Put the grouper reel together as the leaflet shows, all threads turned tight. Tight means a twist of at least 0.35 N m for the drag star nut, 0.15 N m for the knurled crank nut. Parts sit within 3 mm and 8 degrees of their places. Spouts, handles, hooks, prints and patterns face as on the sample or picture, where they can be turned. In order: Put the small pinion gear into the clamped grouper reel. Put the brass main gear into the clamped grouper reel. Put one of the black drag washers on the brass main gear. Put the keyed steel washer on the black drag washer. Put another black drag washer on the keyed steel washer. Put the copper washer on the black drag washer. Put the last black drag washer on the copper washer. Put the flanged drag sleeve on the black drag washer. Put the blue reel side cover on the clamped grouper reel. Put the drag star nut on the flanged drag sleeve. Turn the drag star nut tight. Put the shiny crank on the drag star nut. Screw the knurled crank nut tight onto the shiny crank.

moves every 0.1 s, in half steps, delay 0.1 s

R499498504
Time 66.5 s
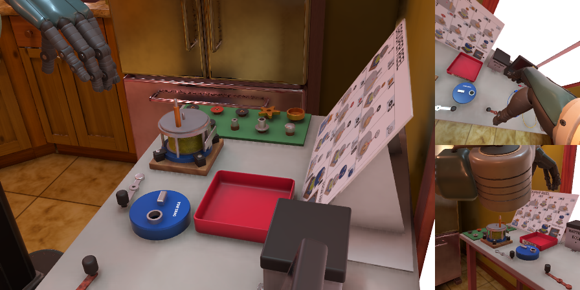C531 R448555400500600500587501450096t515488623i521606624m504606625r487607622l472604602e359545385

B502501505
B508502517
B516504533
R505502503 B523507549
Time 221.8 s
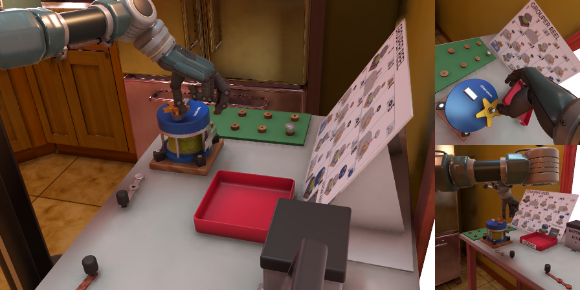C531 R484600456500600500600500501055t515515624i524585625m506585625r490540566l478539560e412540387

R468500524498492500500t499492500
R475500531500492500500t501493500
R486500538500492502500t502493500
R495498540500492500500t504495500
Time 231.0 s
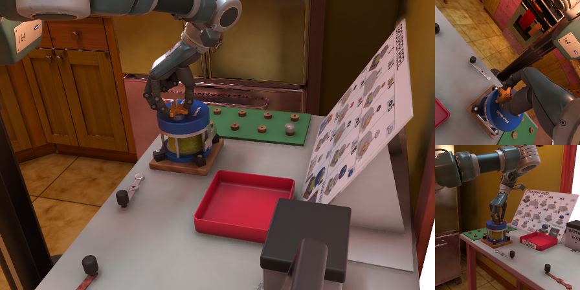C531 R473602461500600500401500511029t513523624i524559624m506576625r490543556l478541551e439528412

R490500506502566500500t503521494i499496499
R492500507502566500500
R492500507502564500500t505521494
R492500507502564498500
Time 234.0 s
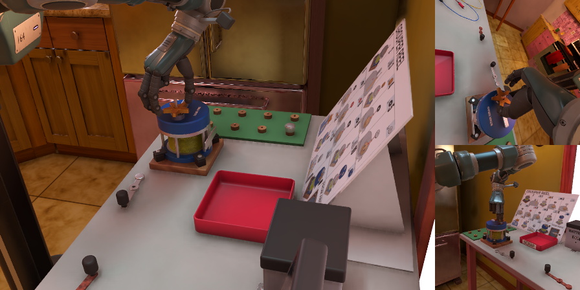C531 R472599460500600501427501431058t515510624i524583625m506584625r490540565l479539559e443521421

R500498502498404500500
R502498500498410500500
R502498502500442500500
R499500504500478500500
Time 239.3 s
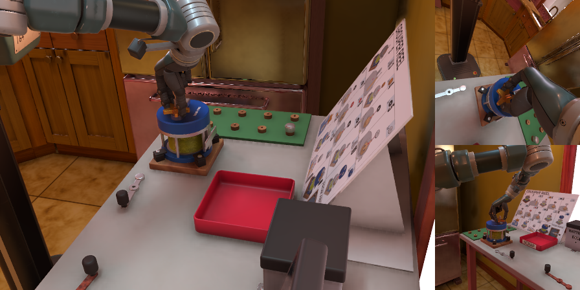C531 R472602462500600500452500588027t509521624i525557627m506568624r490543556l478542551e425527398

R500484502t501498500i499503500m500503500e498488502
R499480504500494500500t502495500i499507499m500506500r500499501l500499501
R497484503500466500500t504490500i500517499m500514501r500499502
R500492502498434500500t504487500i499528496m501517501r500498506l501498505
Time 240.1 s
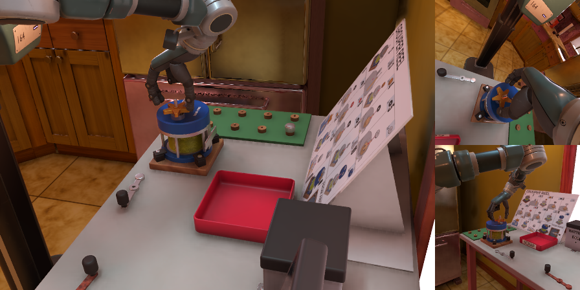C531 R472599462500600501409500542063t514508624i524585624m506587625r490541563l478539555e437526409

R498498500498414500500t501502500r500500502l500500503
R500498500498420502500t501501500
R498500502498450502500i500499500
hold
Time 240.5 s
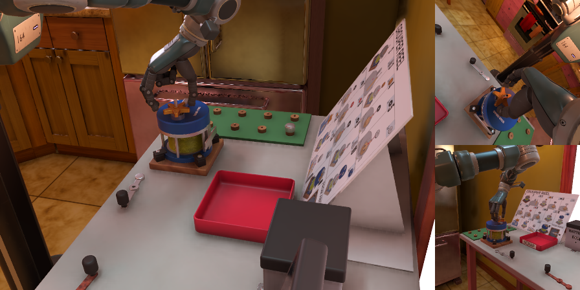C531 R472599461500600501401500485058t515510624i524584625m506584625r490540566l478539559e442525417

R498500500500498500500
hold
hold
R499506504500504500500t500503500i500497500m500497500
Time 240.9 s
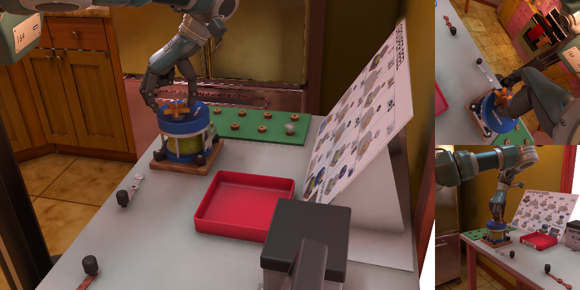C531 R472599461499600501402500481058t515510624i524583625m506583625r490540566l478539559e442525417

R500514502t500505500i500495500m500495500
R500516500500492500500t500505500i500495500m500495500
R500512500500474498500t500505500i500495500m500495500
R500506502498464498500t500504500i500495500m500495500
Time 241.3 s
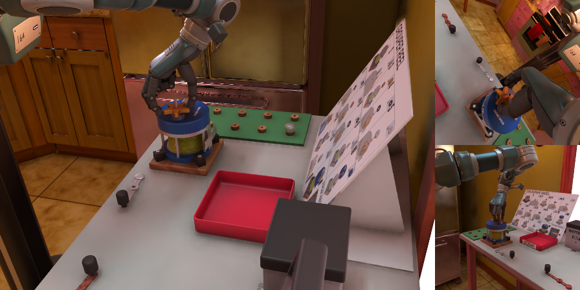C531 R473601460499600501402500478049t515515624i524579625m506579625r490540566l478539559e443526418

R498500502498462500500t500504500i500495500m500495500
R498498502500470500500t500504500i500495500m500495500
R500498502500478500500t500504500i500496500m500500499
Rt500504500i500496500
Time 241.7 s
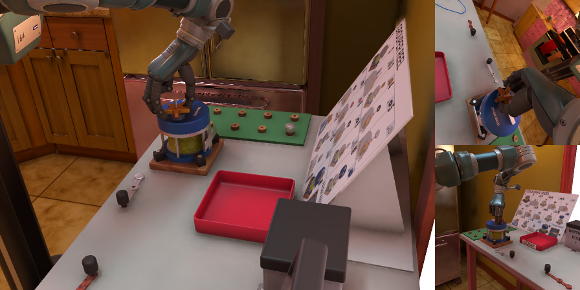C531 R473602460500600501410500455039t515519624i523572625m506575626r490540566l478539559e444526420

Rt500499500i500496500
Ri500496500
Ri500496500m501500500
Ri500496500
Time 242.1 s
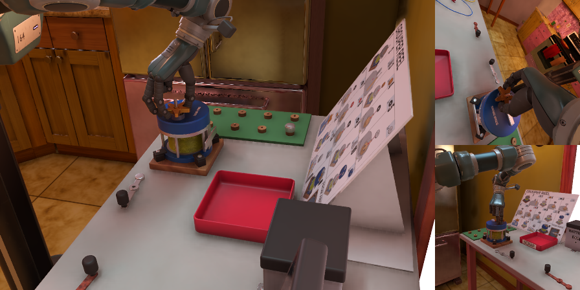C531 R473602460500600501412500453038t515518624i523566625m506577625r490540566l478539559e444526420

R498500502500502500500i500496500
R498500502500524500500i500496500e498498498
R497500503500548500500i500496500
R497498503500558500500i500495500m499500500
R497498505500560500500i500495500
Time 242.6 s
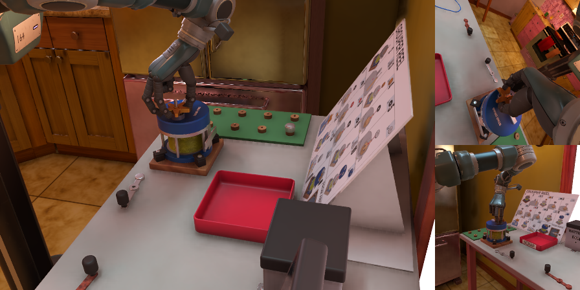C531 R473602460500600500403500474037t514518624i524563626m507577625r490540566l478539559e443526418

R494500507500562500500i499494500
R496500507500562498500i499492499
R496500507502562498500i498491499
R498500508502560498500i498490499
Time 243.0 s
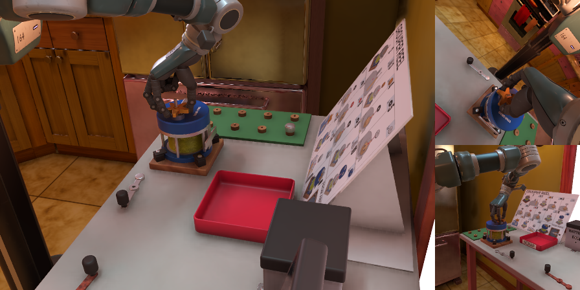C531 R472602460500600500402500517037t509517624i526560627m506577625r490540566l478539559e439528412

R498500508500546500500t506505500i497494498m500499500e482500478
R500500508500530500500t507514499i496491496m500495499r500500498l501500499e488498487
R500502508500524498500t509521497i496488495m500491498r500500497l501500497e488500487
R501500506500522498500t509523496i496487495m500491498
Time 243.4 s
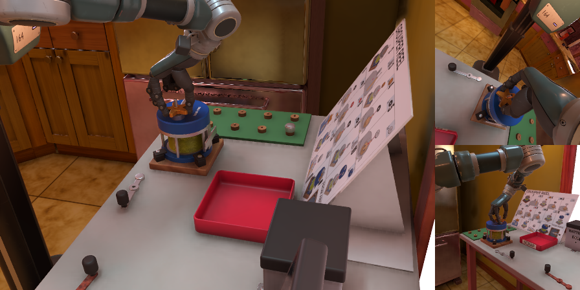C531 R472602461499600500411500545033t507518624i526559626m506574625r490540565l479539559e436527408

R498500508500522498500t510522496i495486495r500500497l501501497
R498500510502522498500t510521496i495485495m500496499r500500497l501501498
R498500510502522498500t511521496i494484495l501501498
R498500510500522500500m500498500r500500497l500500498
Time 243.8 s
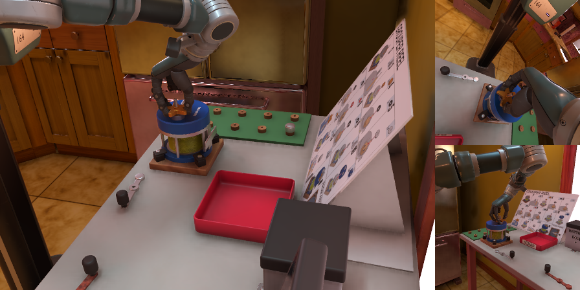C531 R473602460500600501418500557026t504521623i527558626m506566623r490540561l479540555e433528405

R498500510500522500500
R498500510500522498500t512522496i494484495m500498500r500501497l500500498
R500500510500524498500
R500500510500524498500
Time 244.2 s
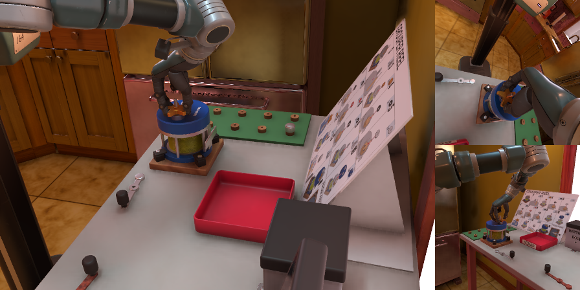C531 R472602460500600500427500569025t502522623i526557627m506566623r490541558l479540553e431528403

R500500510500522498500t514523496i495484494m500497499r500501498l500501499
R501500513500522498500
R501500513500524498500
R500498510500524498500
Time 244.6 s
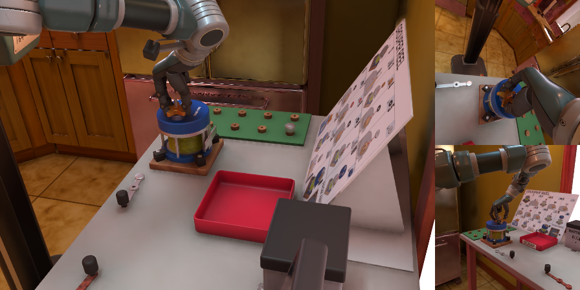C531 R472602461500600500438500579022t501523623i528554626m506566623r490542556l478541551e428528400

R502498511500524498500m500496499r500501499l500501499
R502500511500522498500
hold
R502500511498508498500
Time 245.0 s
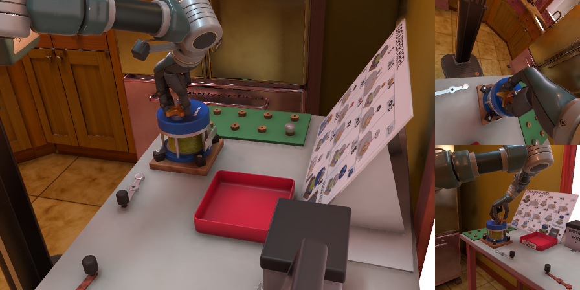C531 R472602461500600501450499586022t499523622i528553626m507567624r490543556l478542550e426528398

R499500504500500500500
hold
hold
hold
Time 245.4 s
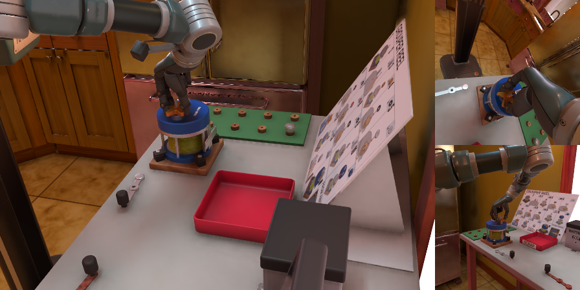C531 R472602461499600501449499586021t500524622i528553626m507567624r490543556l478542550e426528398

hold
R499498506i494487496m499495499l500500501
R499496506t515512499i496496499m499501500r500499502l501499502
R499494506t515496502i498514501m499510501r500498506l500499504
R497488503t514487502i497529499m499516501r500497507l501498507
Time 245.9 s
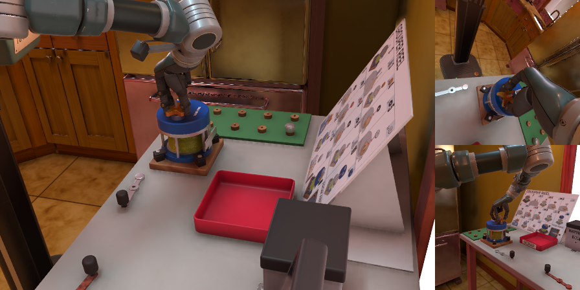C531 R472602461499600501449499586023t499523622i527554627m507568624r490542557l478541552e426528398

R494484499498496498500t516486502i497530498m500516501r500499507l500499504
R487482495500490498500t519486501i497531497m500509500r500500505
R483488494500482498500t508494500i497526497m500503500l500500502
R485498486498476500500t501499500i498511498
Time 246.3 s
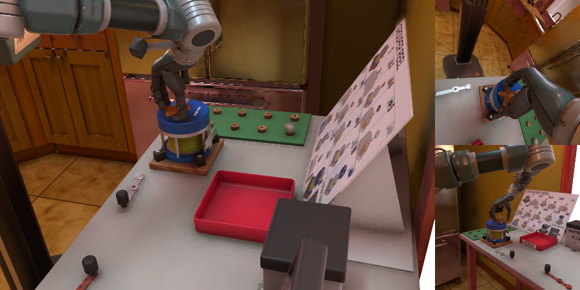C531 R471599459500600501444499583060t517509624i524584625m506585625r490540565l478540557e425527397

R484504478498468500500i500498501m500499500
R484504478500462500500t498502500i501493502
R483504482500460500500l500499501
R483506484500460502500t499501500
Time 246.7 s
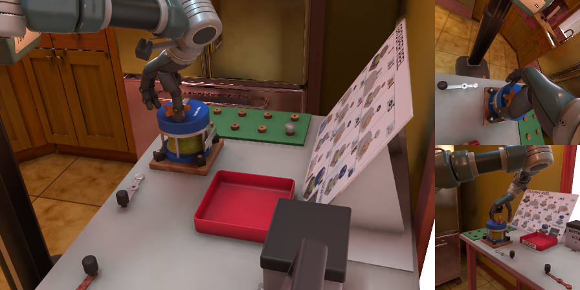C531 R468600455500600501426499567061t516509624i523586625m506584625r490540566l478540559e426528398

R483508484498460502500
R483508482498460500500l501500500
R483506482500460500500
R483508482500460500500e507494508
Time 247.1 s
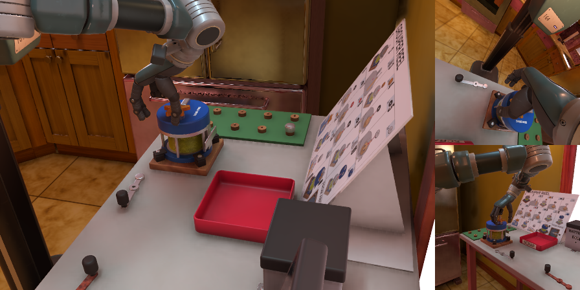C531 R465602451500600501410500543059t515510624i524584625m506584625r490540566l479539559e427529399

R483508482498462500500e509498508
R483508484498462500500e507502506
R483510484500460500500e507502506
R485510483500460500500
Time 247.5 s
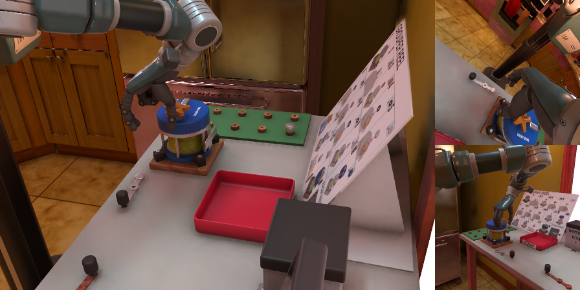C531 R462604446500600501401500516059t515510624i524584625m506584625r490540566l479539559e428528400

R485508483498462500500
R483510482498462500500
R483510482498460502500
R485510484500460502500
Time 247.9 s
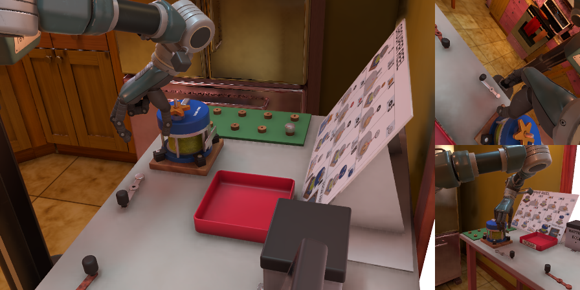C531 R459606442500600501401500487059t515510624i524584625m506584625r490540566l479539559e428528400

R485510484500460500500
R485510484500462500500
R485510484498462500500
R485512484498460500500
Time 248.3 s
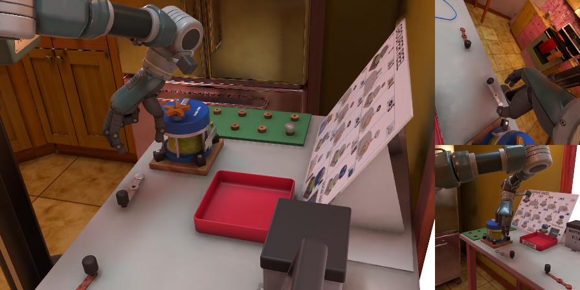C531 R456608438499600501409499459059t515510624i524584625m506584625r490540566l479539559e427529399

R485512484500460500500
R485512484500462500500e490496492
R485512484498462500500
R485512484498460500500
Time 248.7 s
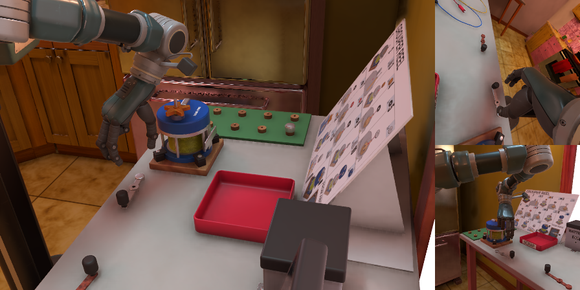C531 R453611434499600500425500434059t515510624i524584625m506584625r490540566l479539559e425528398

R485512484500460500500
R487512485500460500500
R487514485500462500500
R486514487498462500500
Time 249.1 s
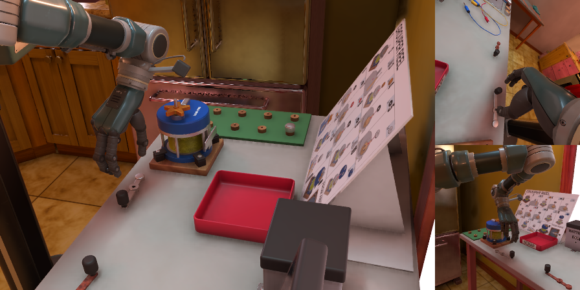C531 R450614431499600500447500415059t515510624i524584625m506584625r490540566l479539559e422529395

R486514487498464500500
R486514487500466500500
R488516489500470500500
R488516491500476500500
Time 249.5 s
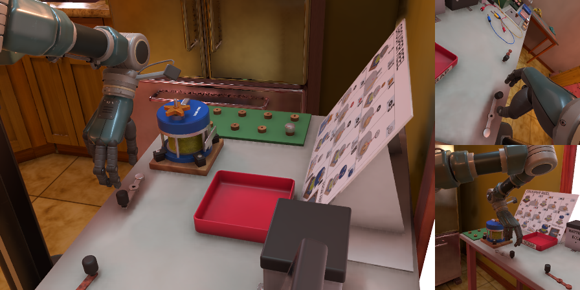C531 R448617427499600500471500404059t515510624i524584625m506584625r490540566l479539559e418531392

R491518492500484500500e483522486
R493518494500490500500e485526486
R495514497
R498508502
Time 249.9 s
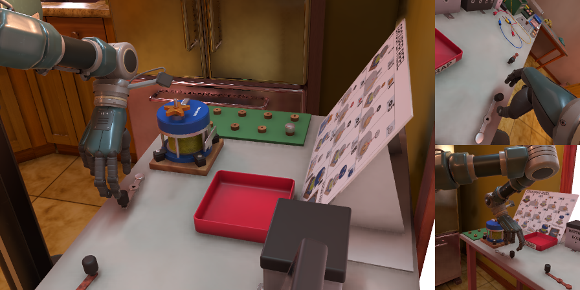C531 R446621425499600500482500402059t515510624i524584625m506584625r490540566l479539559e416534390

hold
hold
hold
hold
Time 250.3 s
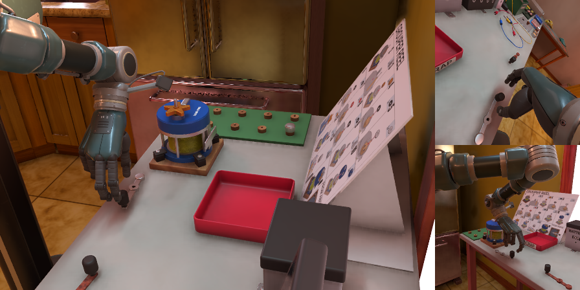C531 R446622426499600500481500402059t515510624i524584625m506584625r490540566l479539559e416535390

hold
R498506502t500505500i500494500m500495500
R496514501
R496520501498502500500t500505500i500494500m500495500
R497520503t500504500i500495500m500495500
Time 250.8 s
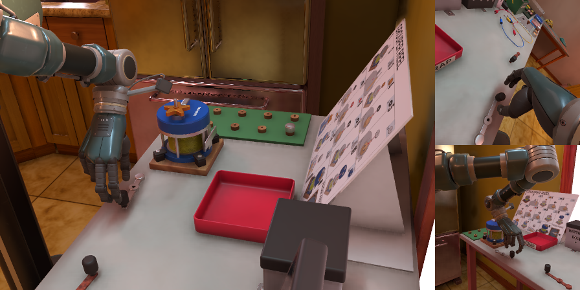C531 R446625425499600500481499402050t515514624i524579625m506579625r490540566l479539559e417536390

R497520503500502500500t500504500i500495500m500495500
R497518503t500504500i500496500m500495500e497522495
R498514502t500504500i500496500m500495500e493522492
R498510502t500504500i500496500m500496500e495518495
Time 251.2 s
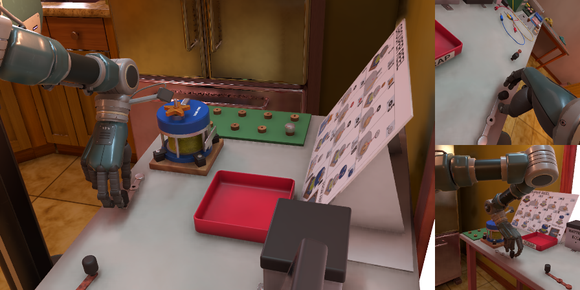C531 R446629425499600500480499402039t515518624i524573625m506573625r490540566l479539559e418540390

R498506502t500504500i500496500m500496500
Rt500504500i500496500m500496500
Rt500504500i500496500m500496500
Rt500504500i500496500m500496500
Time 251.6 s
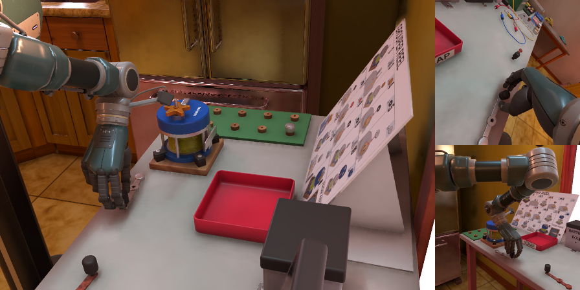C531 R446630425499600500480499402030t515523624i524568625m506568625r490540566l479539559e418541390

Rt500504500i500496500m500496500
Rt500504500i500496500m500496500
Rt500504500i500496500m500496500
Rt499504500i500496500m500496500
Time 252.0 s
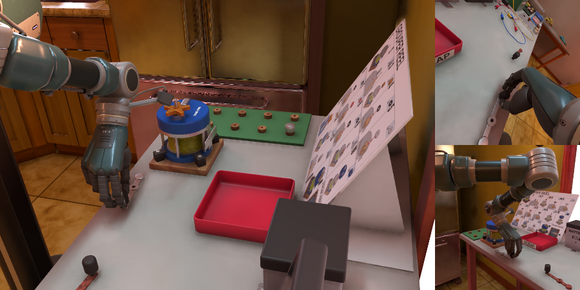C531 R446630425499600500480500402020t516527624i524563625m506563625r490540566l479539559e418541390

Rt499504500i500496500m500496500
Rt499500500i500496500m500495500
Rt500501500i500499500m501500500
Rt501508498i499498499m500498499
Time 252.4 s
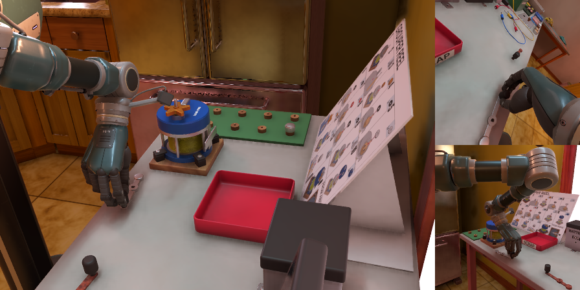C531 R446629425499600500480499402017t515528625i524560626m506560626r490540566l479539559e418541390

Rt502516495i499496498m500496497r500500497l500500498
Rt502519494i499493497m499493496
Ri499492498l501500497
Rt501513497m500493498r500500497
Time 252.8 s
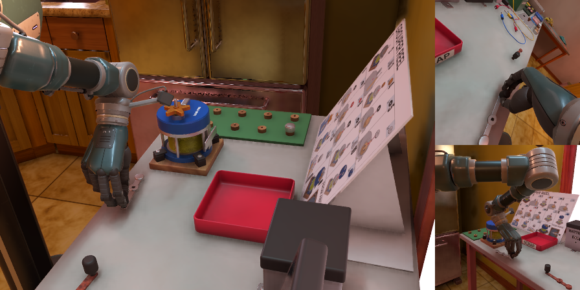C531 R446630425499600500480499402014t515531624i524561625m506560624r490540563l479539557e418541390

Rt501510497i499493498m500495498l501501498
R498492502r500500497l500500498
R500486502t501511497r500500497l500500498
R500472502t501512497l500500498
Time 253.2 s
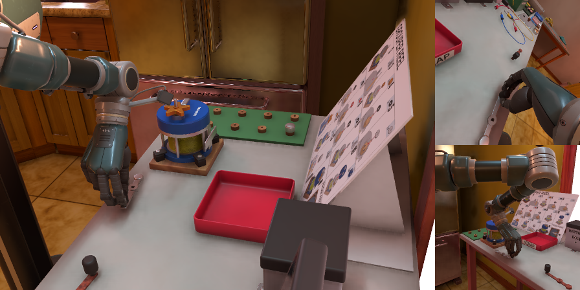C531 R446628425499600500480500402014t515530624i524560625m506559624r491540560l479540554e417540390

R499458504m500496499r499501497l500501498
R499440506500502500500
R503426507500504500500t501513496l500501498
R510416512500504500500t501514496i498493498m499494498r500501499
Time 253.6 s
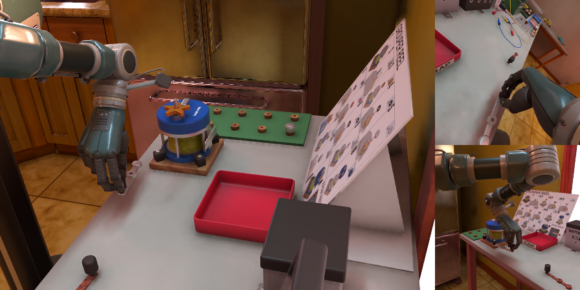C531 R446617426499600500479500402014t515530624i524561625m506560625r490541557l479541552e414536388

R515410517500504500500t502516495m499493497l500501499
R524410523500504500500t502517495i498492497r500501499e504456511
R529412529500504500500i498490497m500492497r500501499e512448519
R537420537498504500500r500501499e526438532
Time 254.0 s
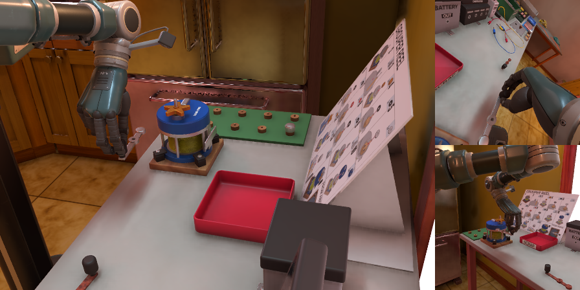C531 R451598430499600500476500403014t515531624i524561625m506559625r490542556l478542551e415526391

R544428542498504500500e533426546
R555442551500504500500e541432556
R558454555500504498500e547454559
R554476553e546480551
